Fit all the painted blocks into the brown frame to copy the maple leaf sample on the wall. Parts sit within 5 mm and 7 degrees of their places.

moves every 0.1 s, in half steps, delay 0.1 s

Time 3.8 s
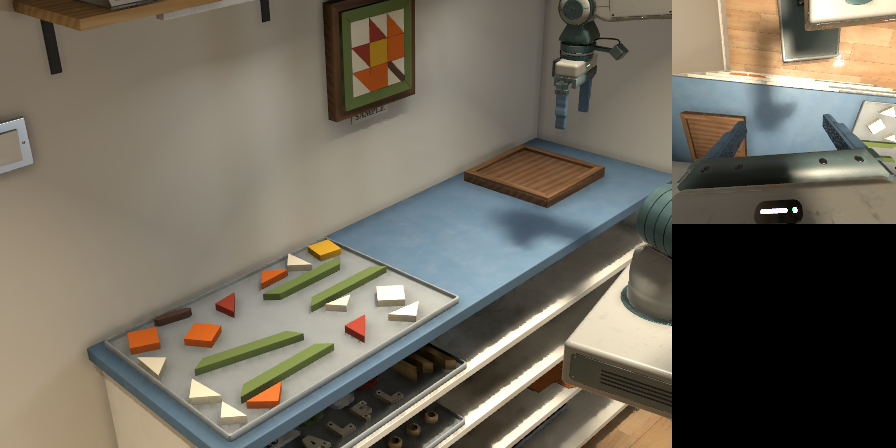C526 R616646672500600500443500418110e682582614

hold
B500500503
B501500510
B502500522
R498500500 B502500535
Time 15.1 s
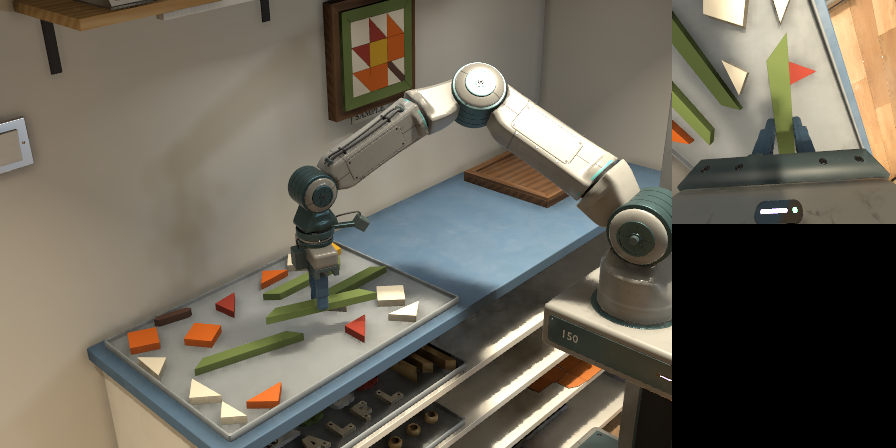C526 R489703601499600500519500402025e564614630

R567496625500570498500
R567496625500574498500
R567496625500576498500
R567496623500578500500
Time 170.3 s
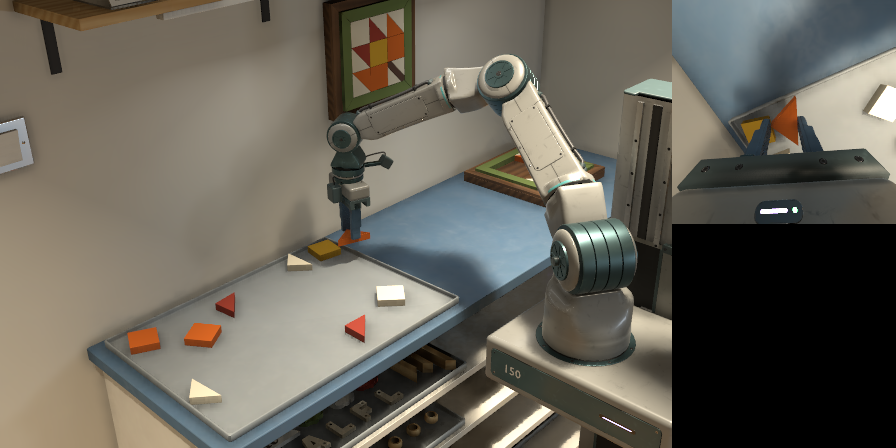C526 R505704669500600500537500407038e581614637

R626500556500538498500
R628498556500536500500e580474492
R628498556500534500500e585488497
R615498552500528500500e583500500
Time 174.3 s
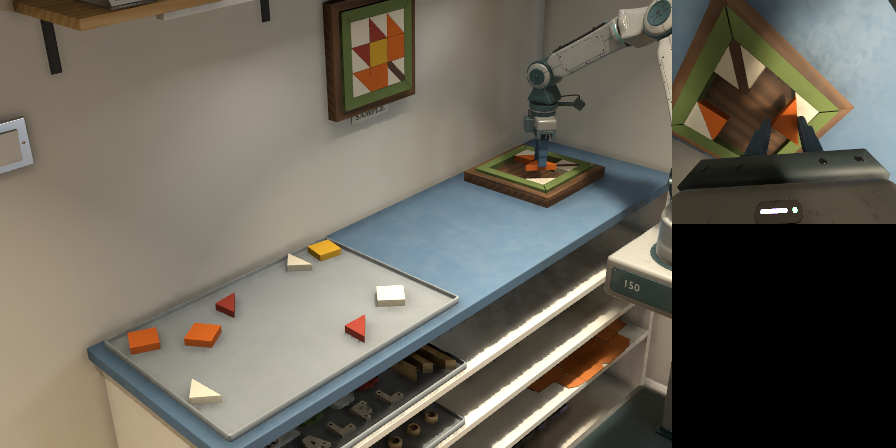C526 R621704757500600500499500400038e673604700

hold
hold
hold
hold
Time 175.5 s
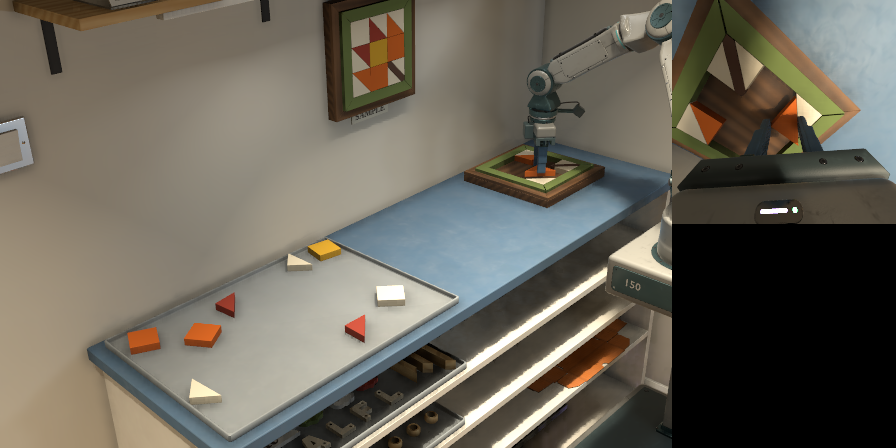C526 R619709756500600500499500400038e675607702

hold
R500510500
R500518498e509514509
R501520496e514518512
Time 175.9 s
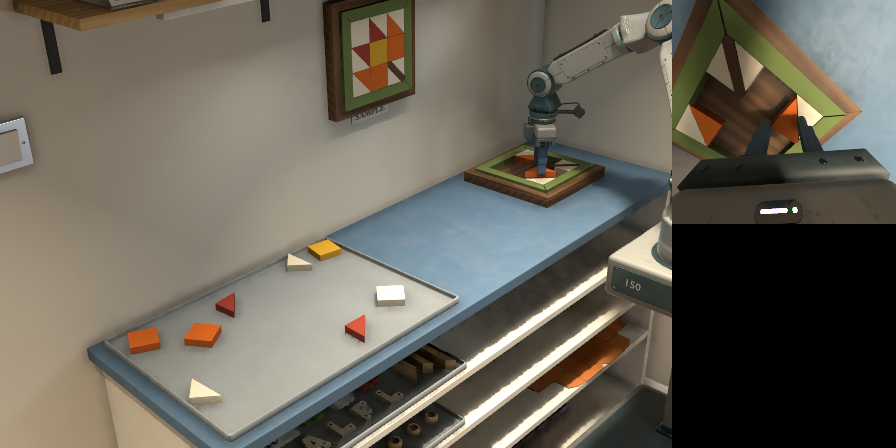C526 R620711756500600500499500400038e675608703

R501514496e513514508
hold
hold
hold
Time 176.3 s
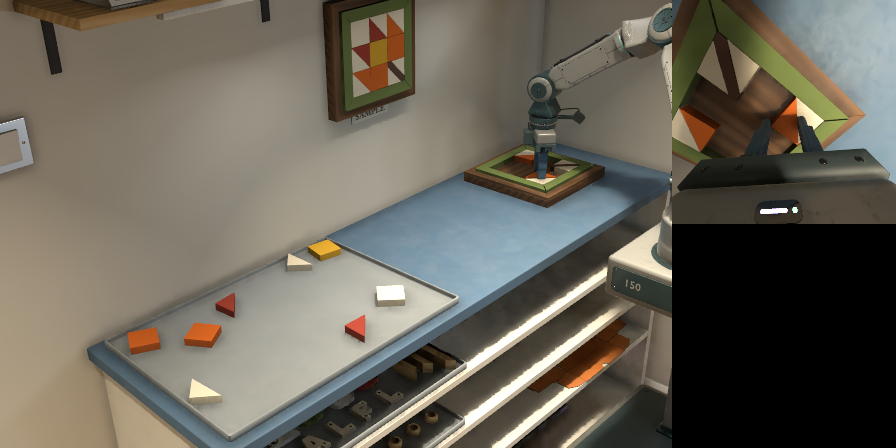C526 R620712755500600500499500400038e677610704

R500500500500498500531
hold
hold
hold
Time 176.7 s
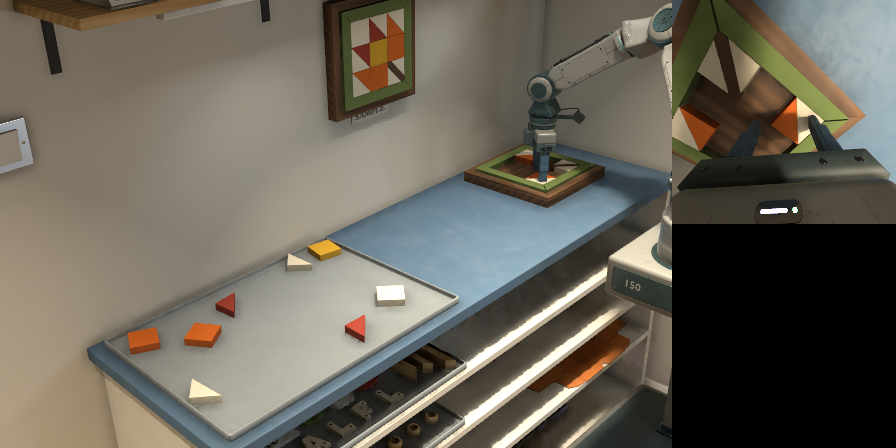C526 R620713755500600500500500400069e677610704

R500496500
R500484498
R495468493e498478486
R475464467e495472481
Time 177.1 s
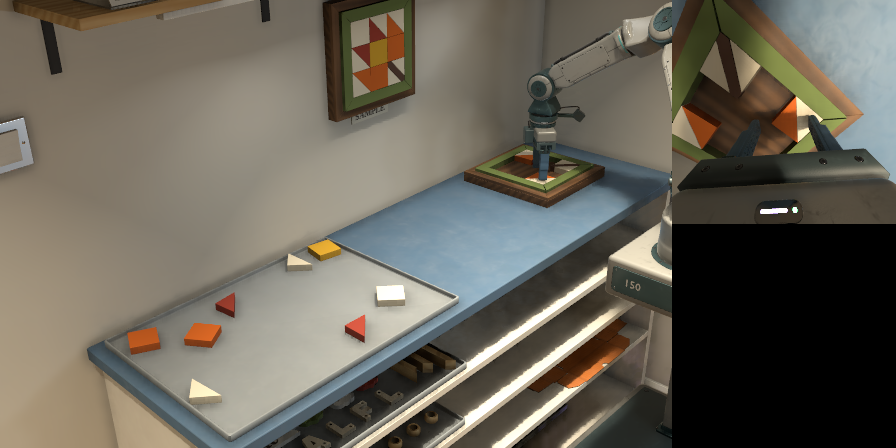C526 R619709755500600501500501400069e677608703

R452470438e493476483
R432482411e483478482
R422492394e465474479
R414498385e450472477
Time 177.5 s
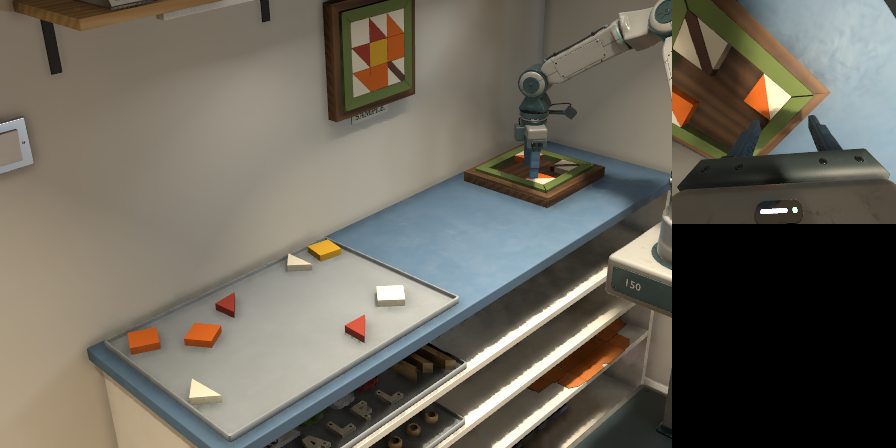C526 R605705736500600501500501400069e673603699

R412500384e442474476
R412500386e438478477
R414502385e434482478
R414500385e430486476
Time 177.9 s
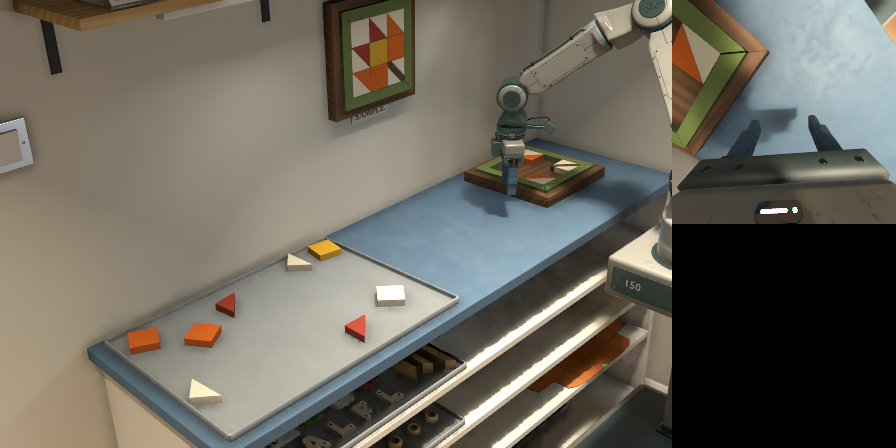C526 R587705712500600501500501400069e660598694

R414502385498498500500e428492476
R414502387
R414500387
R414500387
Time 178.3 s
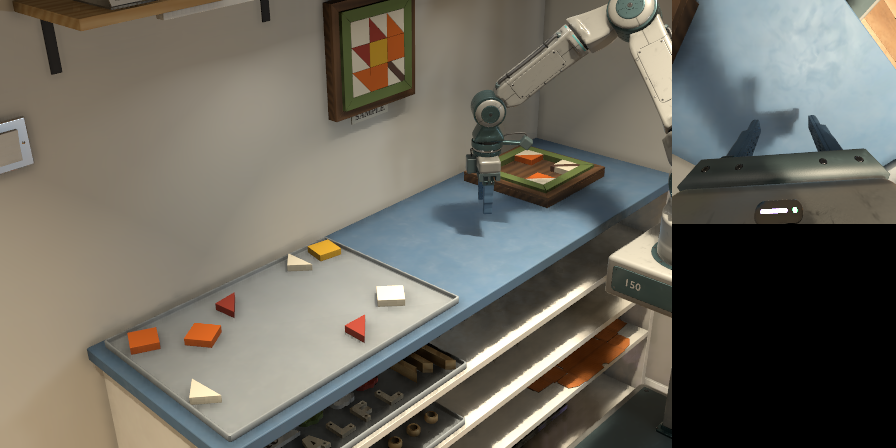C526 R570706689500600500500500400069e645597689

R412500386
R412502386500498500500
R414502385e413516458
R414502385e414518454
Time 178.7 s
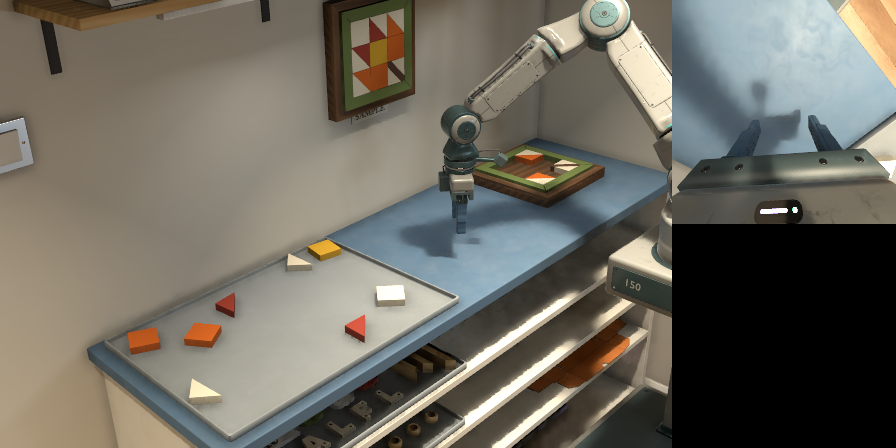C526 R554706668500600500501500400069e627600682

R414500385e416524450
R414502385e417538456
R412502388e417550462
R412502388500498500500e418552454
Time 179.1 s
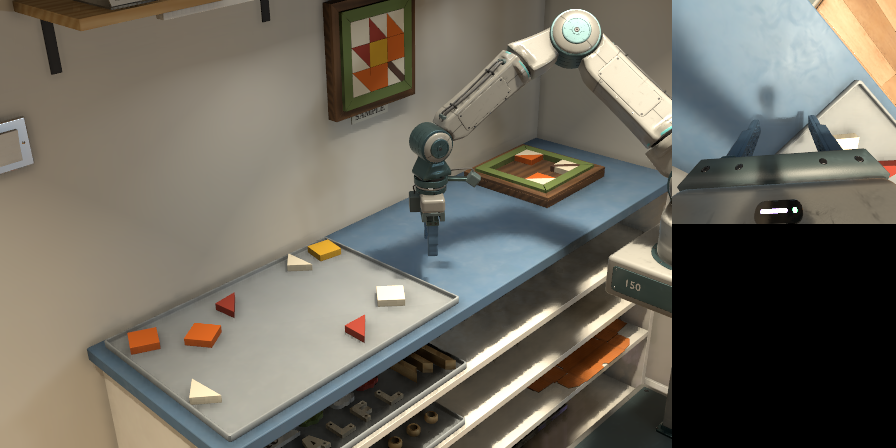C526 R537706645500600500501500400069e610608673

R415500389
R426502400
R442500420
R460500447
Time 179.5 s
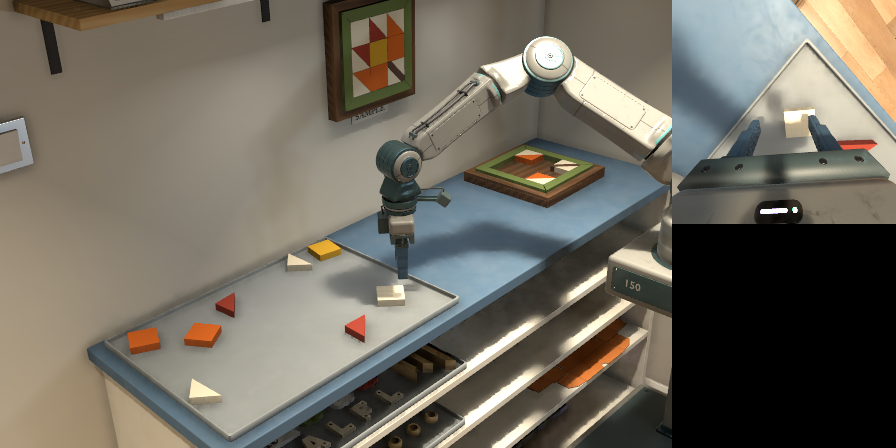C526 R521706625501600500502500400069e595617661

R473500466
R487500484
R495500495
hold
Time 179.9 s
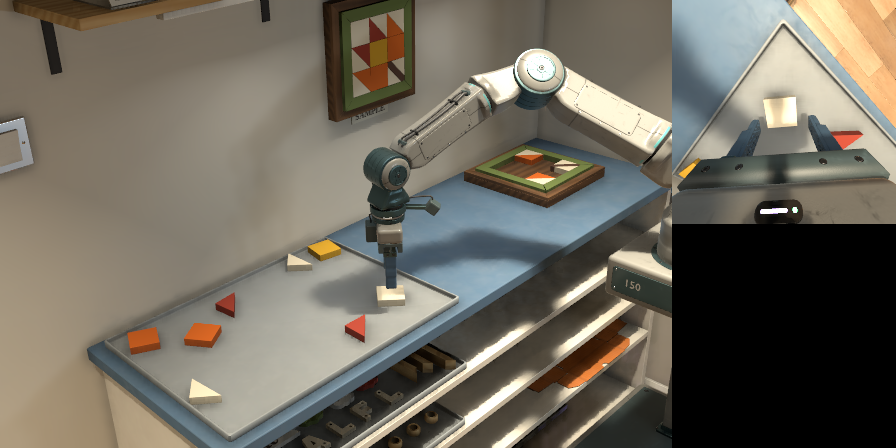C526 R518706620500600500502500400069e592619657

hold
R501514504
R501528508e496518515
R501544508e491532522
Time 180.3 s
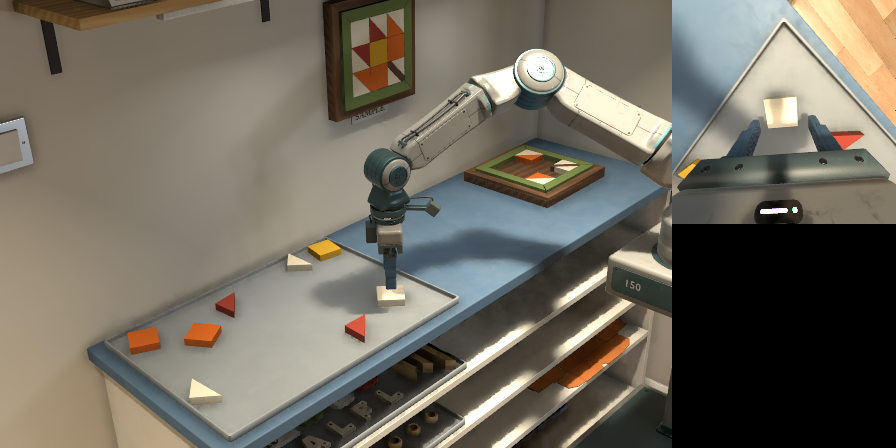C526 R518710621500600500502500400069e592621658

R501548504e490534518
R500538502
R500522500
R500508500500498502500
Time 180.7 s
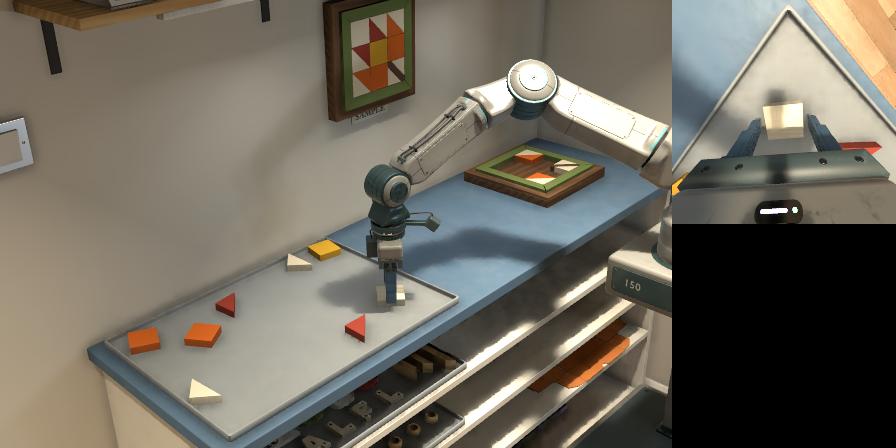C526 R518717622500600500502500400069e590626660

hold
hold
R500500500500500500482
hold
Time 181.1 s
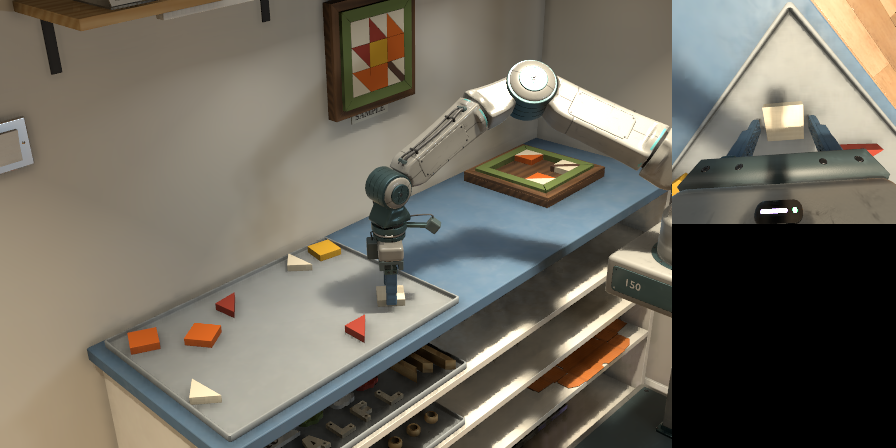C526 R518717622499600500503500400069e590626660

hold
hold
R502496500
R502484500500500500496
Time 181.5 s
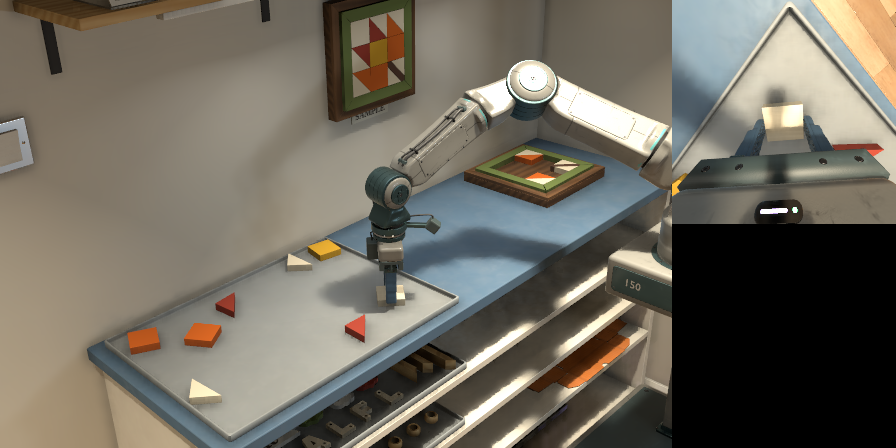C526 R518717622499600500503500400055e590626660

R503466504
R509448519500502500500
R522438539500504500500
R541452575500508500500
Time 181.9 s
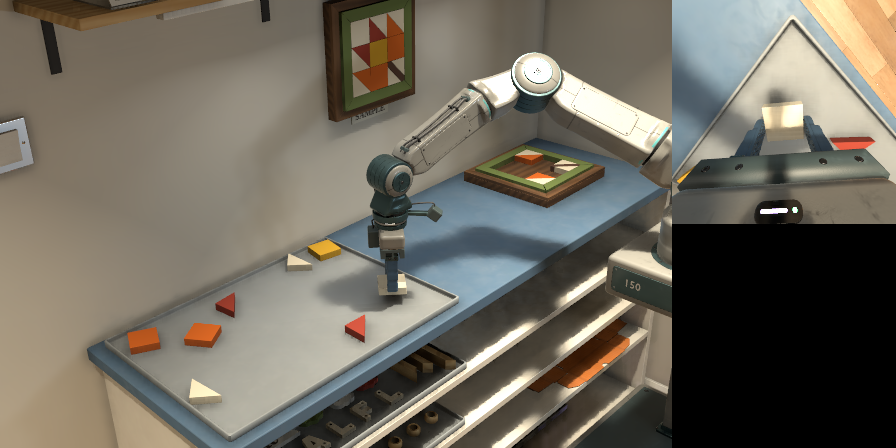C526 R521706627499600500501500400055e595620663

R558472603500510498500
R564490620500514498500
R566496620500516498500
R566500620500518500500
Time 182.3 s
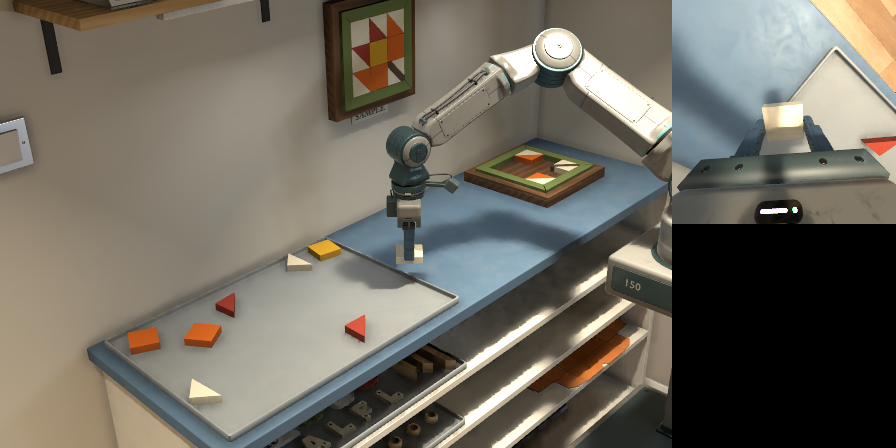C526 R532704648500600500492500400055e609612677

R566500620500520500500
R566500620500520500500e574476546
R566500620500522498500e571478540
R566500620500522498500e570484536
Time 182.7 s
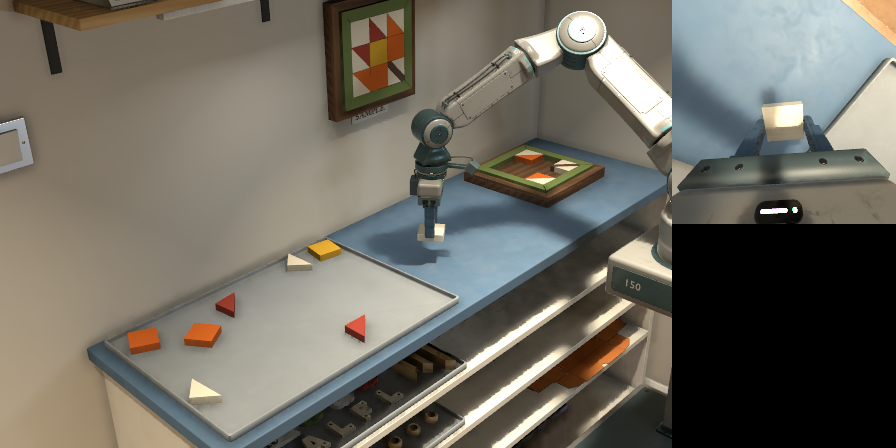C526 R546704672499600500478500402055e624607687

R566500620500524498500
R566500620500524500500
R566500620500524500500
R566500620500522500500
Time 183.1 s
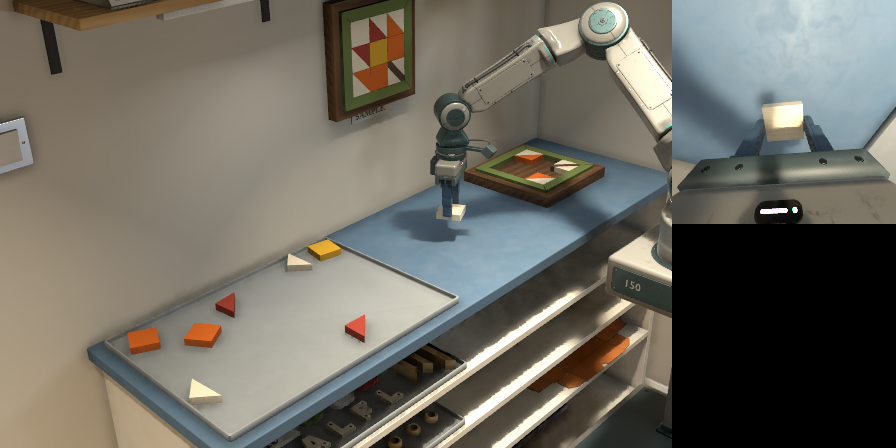C526 R561704700500600499460499408055e638606694

R566500620502522500500
R566500620502524500500
R566500620500524498500
R564500620500522498500
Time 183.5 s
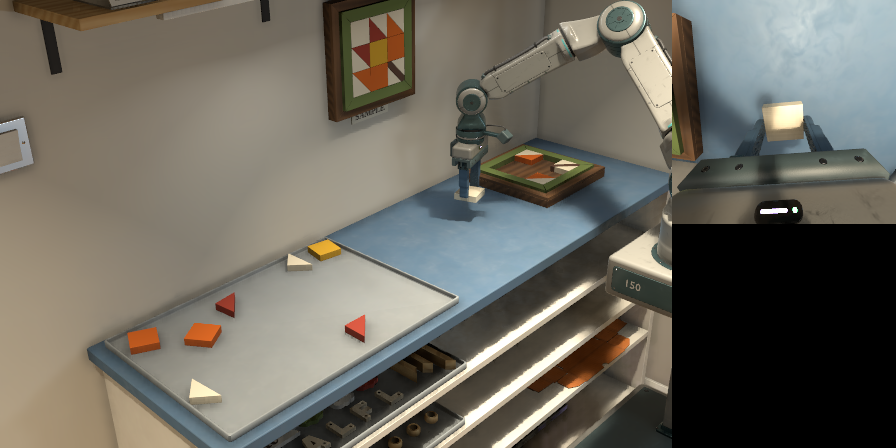C526 R574704724500600499446499416055e649608700

R564502620500520500500
R566502618502520500500e548536535
R566500620502518500500
R566500620500518500500
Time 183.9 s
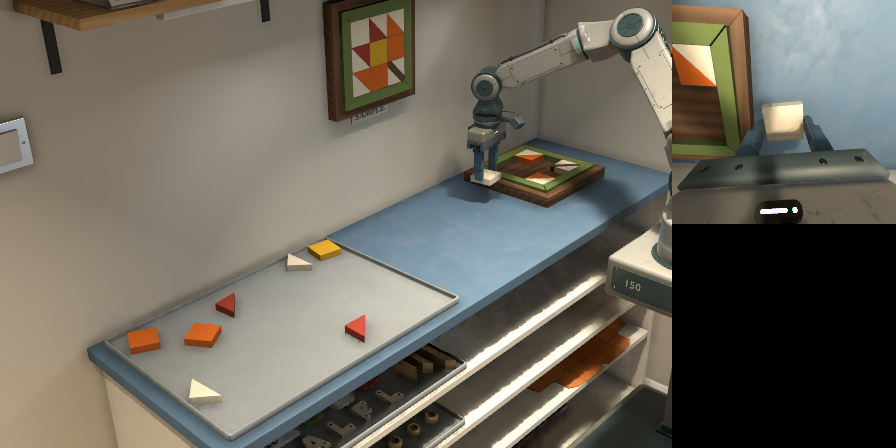C526 R586705746500600500436500423055e658615706

R564500616500516500500
R556502603502512500500
R545500584502508500500
R531500556502506500500
